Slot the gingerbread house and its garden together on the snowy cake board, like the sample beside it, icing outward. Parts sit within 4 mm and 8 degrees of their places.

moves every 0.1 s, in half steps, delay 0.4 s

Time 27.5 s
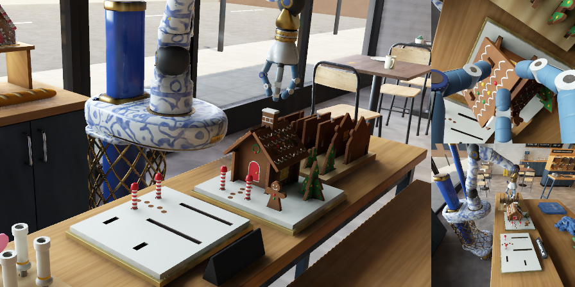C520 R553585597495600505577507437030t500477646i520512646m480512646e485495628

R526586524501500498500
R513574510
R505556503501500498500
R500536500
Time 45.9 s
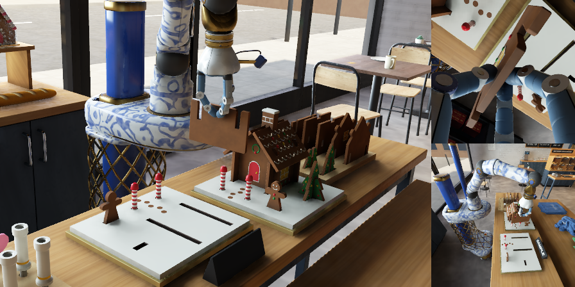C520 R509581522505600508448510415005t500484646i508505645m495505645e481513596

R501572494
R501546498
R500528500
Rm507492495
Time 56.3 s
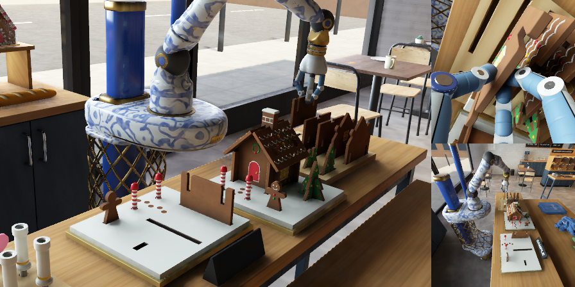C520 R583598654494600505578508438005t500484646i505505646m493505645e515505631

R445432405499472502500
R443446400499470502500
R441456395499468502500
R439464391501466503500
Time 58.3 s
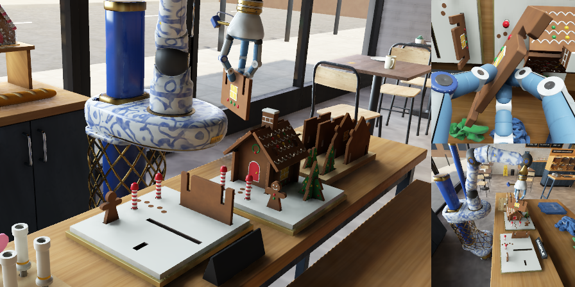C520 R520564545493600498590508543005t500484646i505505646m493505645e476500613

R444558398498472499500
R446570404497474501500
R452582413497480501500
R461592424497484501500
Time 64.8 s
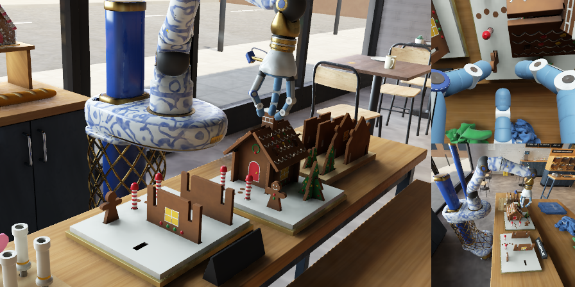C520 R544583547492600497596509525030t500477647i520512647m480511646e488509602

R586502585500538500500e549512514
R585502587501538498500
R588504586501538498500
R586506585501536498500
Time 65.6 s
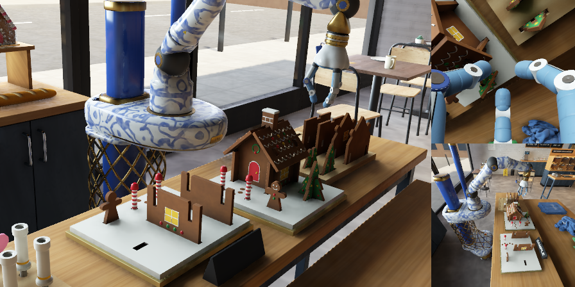C520 R583583586492600502594508468030t500477647i520512647m480511646e510512612

R583518581501520498500
R579526577501516498500
R570534571501510498500
R554538554501506498500
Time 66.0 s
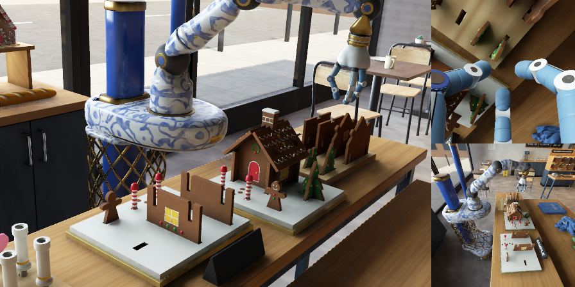C520 R602586605493600505583509445030t500477647i520512647m480511646e525519619

R537540535
R518534517
R506524505
R502510501
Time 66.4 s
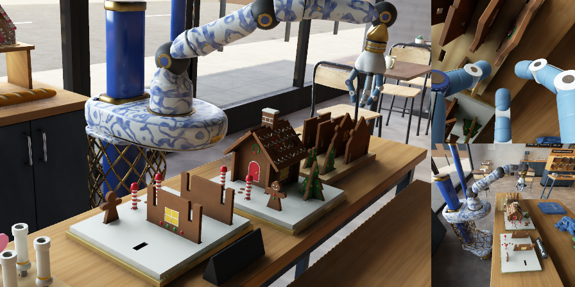C520 R618592621493600506577509437030t500477647i520512647m480511646e540532628

R500502500
hold
hold
R498514499
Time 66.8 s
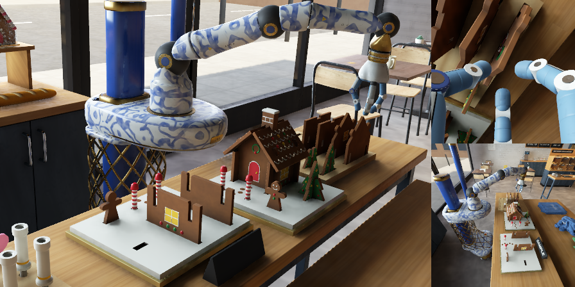C520 R622599625494600506576509436030t500477647i520512647m480511646e545539631

R498528499498500499500t500503500i498499500m502499500
R500536500t500503499i497498499m503498499
R500538500t500506498i492495497m507496497
R500530500t500504500i497498500m503498500
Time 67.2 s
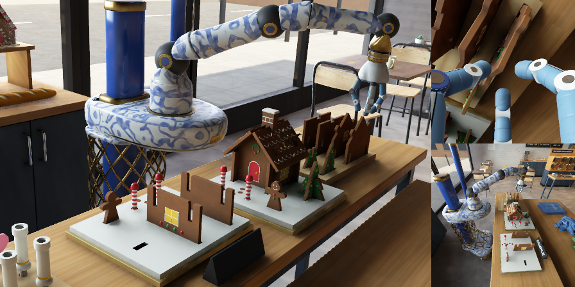C520 R622599625494600506576509436030t500477647i520512647m480511646e545539630

R498520499t500503501i498498501m502499501
Rt500503501i499499502m501500502
R500502500t500504500i497498501m503499501
Rt500505500i496498500m504498500
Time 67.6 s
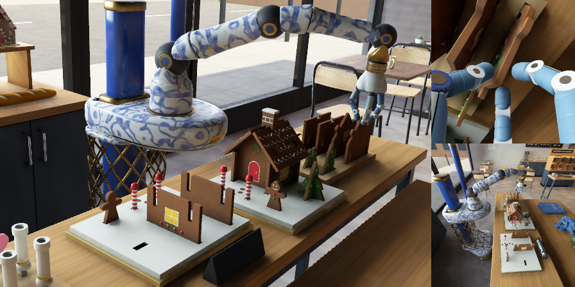C520 R622607625494600505576508436020t500481646i515509645m484509645e545539629

Rt500501500i499500500m505497500
Rt500499500m505497500
Rm505496499
Rm506496499
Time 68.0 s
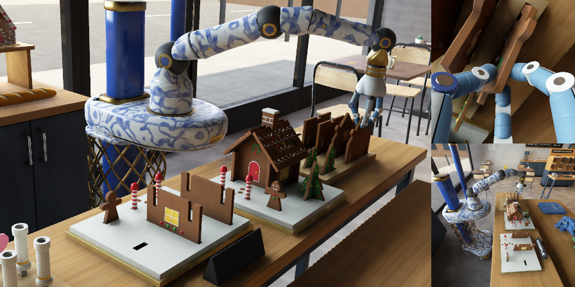C520 R622609625494600505576508436015t500485647i514508647m486508647e545539629

Rt500503499i498498499m503498499
Rt500507497i493496497m505496497
Rt500511495i489494494m508494494
R500496500t500511495i490494494m509492493
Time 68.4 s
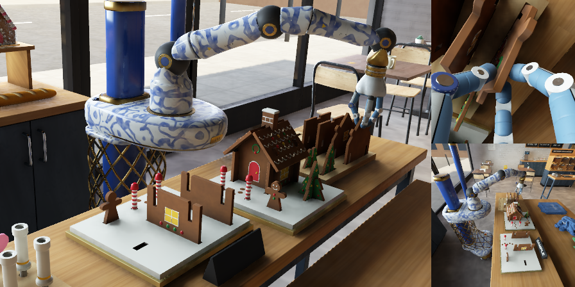C520 R622609625494600505576508436013t500484647i513508647m490507647e545539629

R500484500i494494496
R498466499i493494496m509493494
R495436496
R491408491
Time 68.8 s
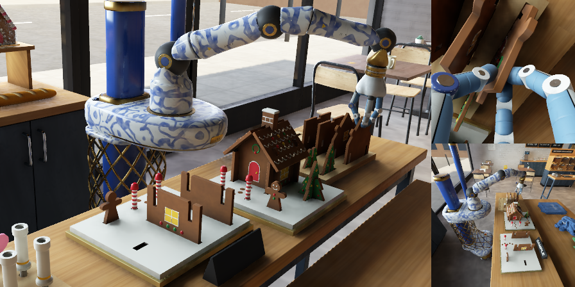C520 R622609625494600505576508436006t500485647i508506645m493506646e545539629

R479390483
R465384470
R450392456e465456477
R437404446e453448469
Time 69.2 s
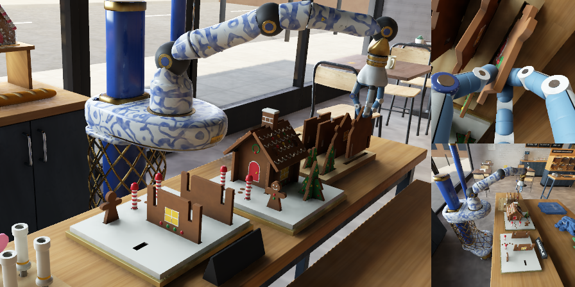C520 R621599624495600506577508436005t500486647i507506645m494506646e544537630

R426416436
R417426432
R412438425
R411450422
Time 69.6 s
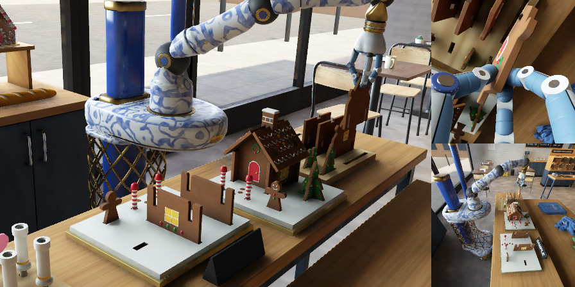C520 R613575617495600506577507436005t500486647i507506645m494506646e538529628

R409458421
R405464420
R402470416501498503500
R404476417
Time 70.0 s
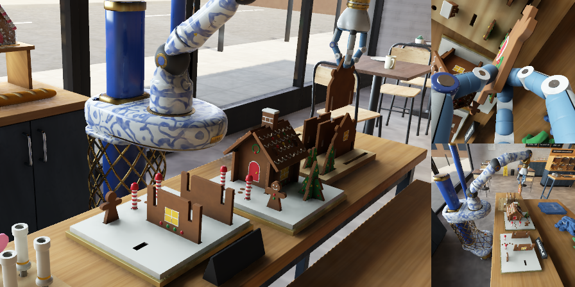C520 R594559601495600506577507436005t500486647i507506645m494506646e523515622

R405480415499498502500
R404482417
R404486417
R404490417499498502500e459500474
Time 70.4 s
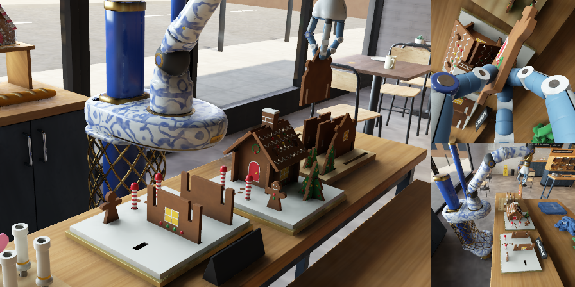C520 R573552583495600506577508437005t500486647i507506645m494506646e508507618

R402494416
R402496416499498502500
R405498415
R405502415
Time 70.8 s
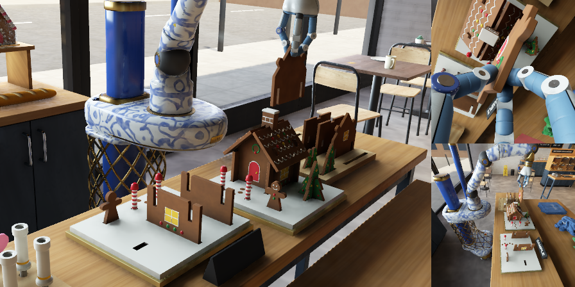C520 R552549564495600506578508438005t500486647i507506645m494506646e497504615

R402508416499498502500
R404514417
R406524418
R406532418
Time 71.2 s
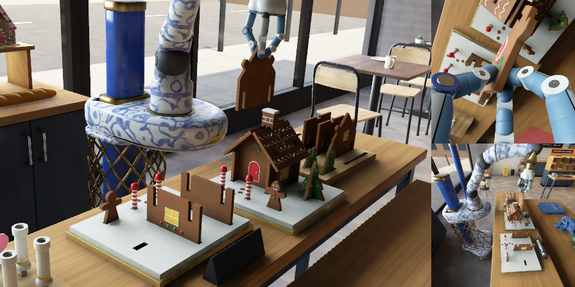C520 R530548546494600505579508439005t500486647i507506645m494506646e489505608

R412544423500498500500
R420560427
R432576439
R451584455
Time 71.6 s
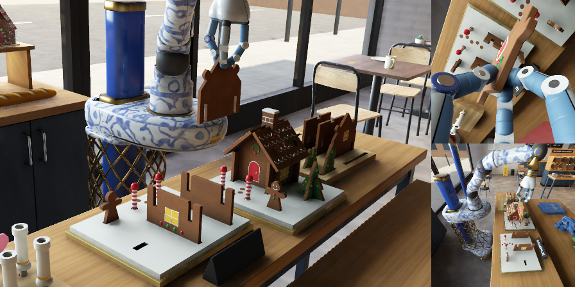C520 R509553527494600505579508439005t500486647i507506645m494506646e484512598

R469580472
R486568487e477498498
R495550496e481494502
R498528499e492496503
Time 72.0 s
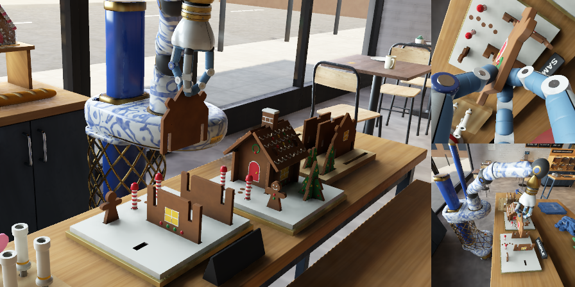C520 R492567513494600506580508440005t500486647i507506645m494506646e478523587

R502510501
hold
hold
hold
